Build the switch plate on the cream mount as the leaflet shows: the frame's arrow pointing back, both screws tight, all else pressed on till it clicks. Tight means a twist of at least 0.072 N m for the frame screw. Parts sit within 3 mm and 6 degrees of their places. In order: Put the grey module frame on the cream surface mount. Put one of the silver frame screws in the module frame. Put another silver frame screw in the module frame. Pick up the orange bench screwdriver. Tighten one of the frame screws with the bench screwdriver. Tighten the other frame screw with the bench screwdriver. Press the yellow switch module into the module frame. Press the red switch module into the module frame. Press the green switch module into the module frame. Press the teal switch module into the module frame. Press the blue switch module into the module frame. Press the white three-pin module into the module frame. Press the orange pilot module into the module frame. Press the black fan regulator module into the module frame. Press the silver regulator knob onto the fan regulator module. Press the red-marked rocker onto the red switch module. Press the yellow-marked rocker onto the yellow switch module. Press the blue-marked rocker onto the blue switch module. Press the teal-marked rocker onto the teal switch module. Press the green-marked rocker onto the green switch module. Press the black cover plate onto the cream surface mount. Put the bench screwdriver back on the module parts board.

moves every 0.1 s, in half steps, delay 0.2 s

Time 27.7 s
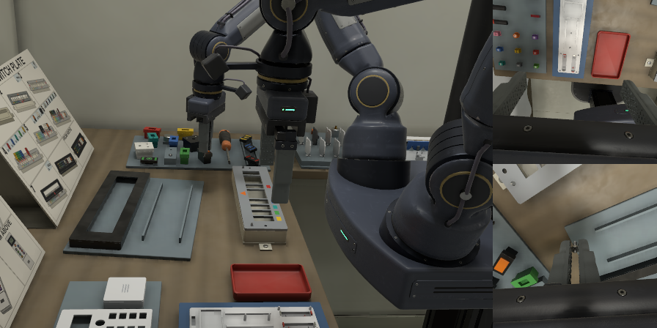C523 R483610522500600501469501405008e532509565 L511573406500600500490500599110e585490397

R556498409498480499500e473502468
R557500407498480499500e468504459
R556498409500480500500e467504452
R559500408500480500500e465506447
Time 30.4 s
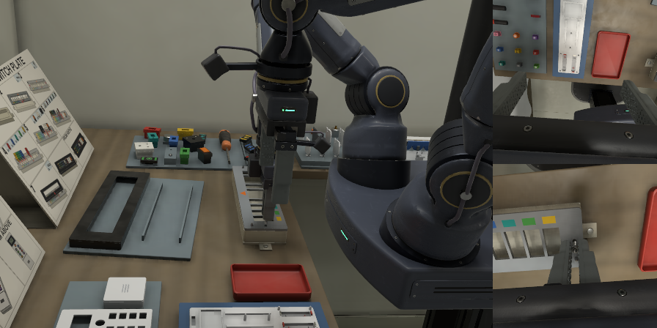C523 R516620467500600501510501401008e511514529 L511573406500600500490500599110e585490397

R502510501
R502510501
R502508501
R502508501497500501500
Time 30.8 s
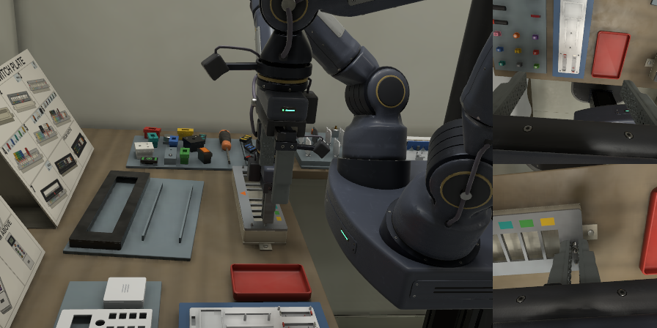C523 R516622467500600501510501401008e510515528 L511573406500600500490500599110e585490397

R502506501
hold
hold
R502498501500500500500
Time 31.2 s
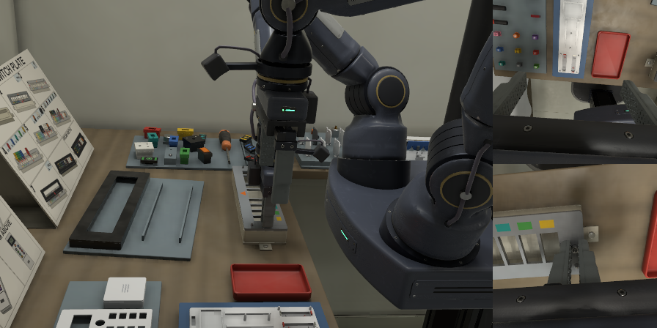C523 R516624468499600501510501401008e510516528 L511573406500600500490500599110e585490398

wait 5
R503498499500500500514
R503498499500500500512
hold
hold
hold
R502500501
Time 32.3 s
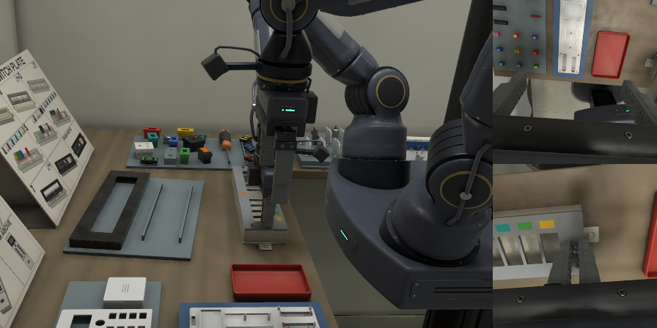C523 R516624467499600500510501401012e510516528 L511573406500600500490500599110e585490397

R500488504
R496464509
R483452528500500500506
R464458556
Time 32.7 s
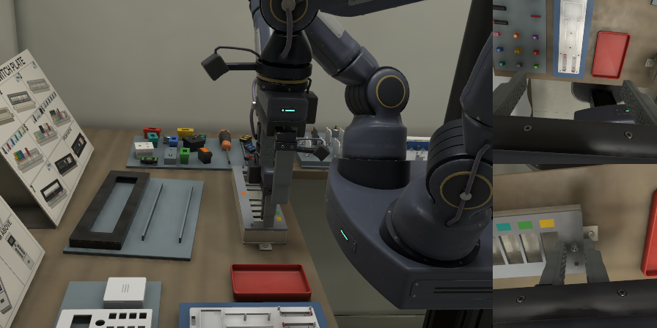C523 R516622468500600500510500401020e510515528 L511573406500600500490500599110e585490397

R450474581
R444488591e528496585
R442498590e523504576
R440500589
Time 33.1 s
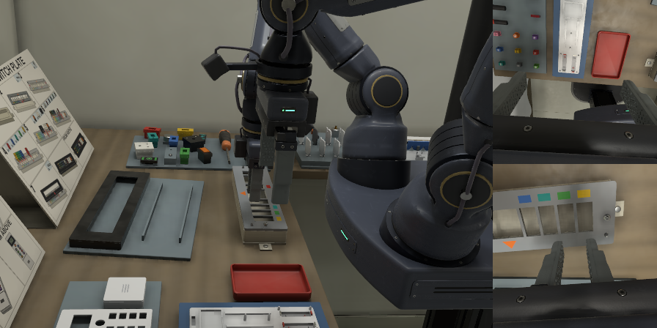C523 R507614480500600500510500401026e517511541 L511573406500600500490500599110e585490397

R440500589
R442500590500500500500
R441500592
R441500592e521512547
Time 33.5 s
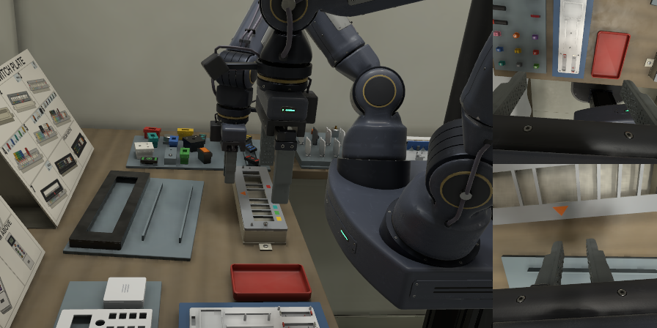C523 R494615500500600500510500401026e522511556 L511573406500600500490500599110e585490397

R441498592e515516544
R442498590
R443500588
R442500590
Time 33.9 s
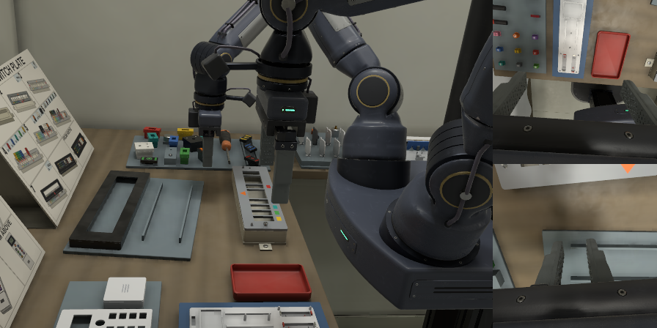C523 R482615519500600500510500401026e527513566 L511573406500600500490500599110e585490397

R440500589
R442500590e496530529
R443500586
R451502574
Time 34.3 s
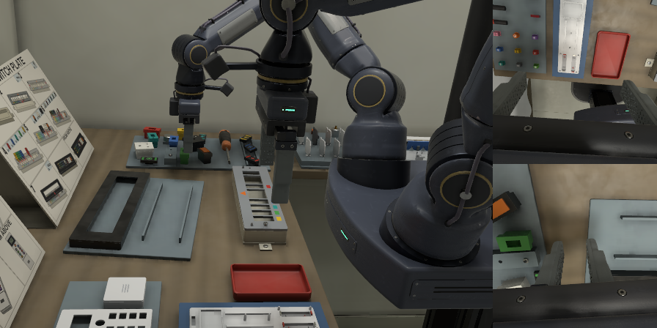C523 R469615539500600500510500401026e528517572 L511573406500600500490500599110e585490397

R462506560
R476514539500500500500
R486514522
hold
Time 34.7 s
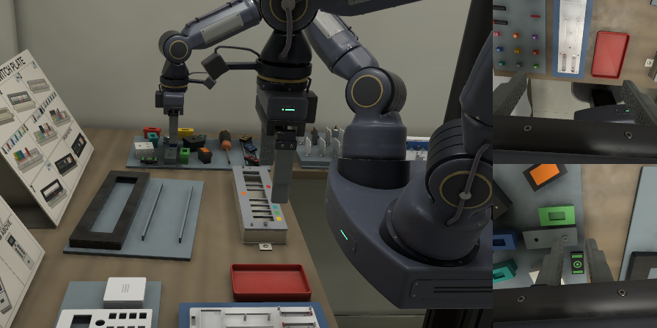C523 R459616553500600499510499401026e526523577 L511573406500600500490500599110e585490397

R500500500
R503498499
hold
hold
hold
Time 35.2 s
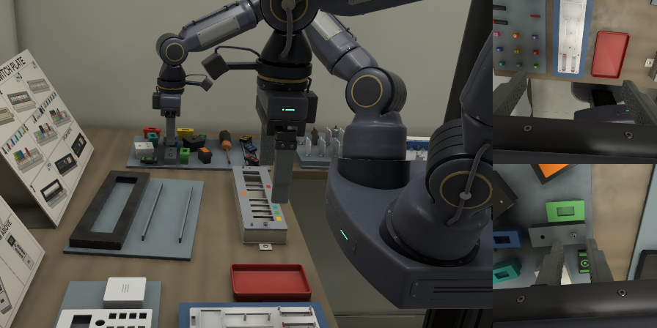C523 R458618555500600500510499401026e525526578 L511573406500600500490500599110e585490397

R503498497
hold
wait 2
R500512500500500500494
R499526502
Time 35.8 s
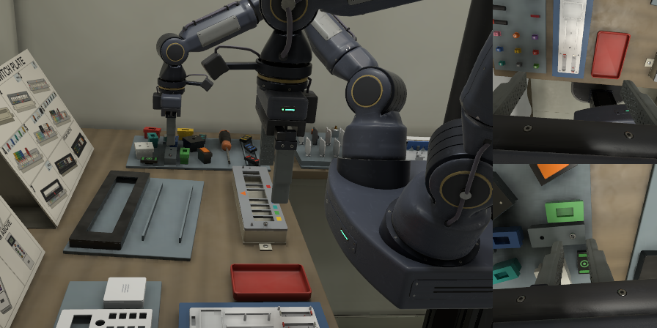C523 R458618555500600500510500401026e525525577 L511573406500600500490500599110e585490397

R501534503
R502534501501500503504
R502530501
R503520499e493516506
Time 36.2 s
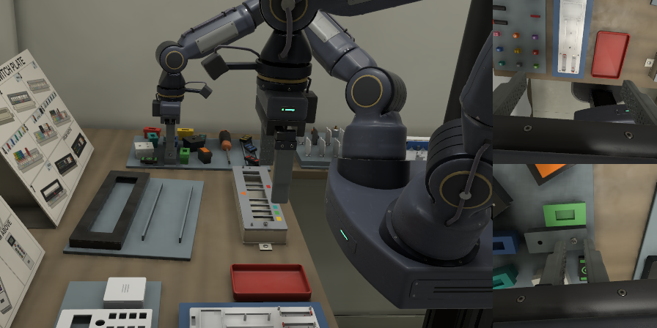C523 R457624556500600500510499401020e523528578 L511573406500600500490500599110e585490397

R503508499
hold
hold
hold
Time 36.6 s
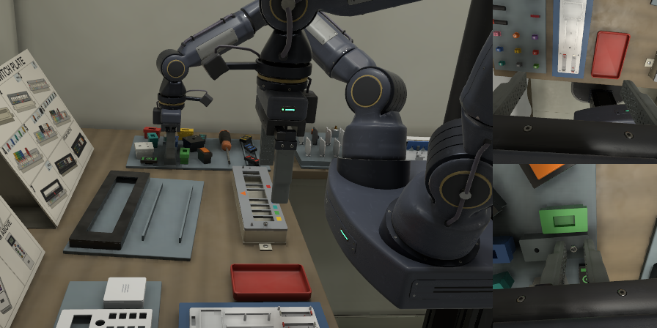C523 R458627556500600500510500401020e522530579 L511573406500600500490500599110e585490397

hold
R500500500500500500480
hold
hold
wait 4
